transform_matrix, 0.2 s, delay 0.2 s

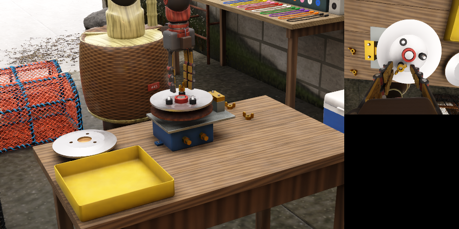R 612 -206 175, 1 0 -100, -11 -99 0, 49. Base. Camera 1846 -1271 727, -71 59 -37, 65 76 -4
matrix: 0.994 -0.112 0.005 0.612 -0.112 -0.994 -0.001 -0.206 0.005 0.001 -1.000 0.175; gripper: 0.049
base: 0.000 0.000 0.000

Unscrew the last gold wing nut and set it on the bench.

matrix: 0.988 -0.153 0.005 0.612 -0.153 -0.988 0.000 -0.205 0.005 -0.001 -1.000 0.176; gripper: 0.000
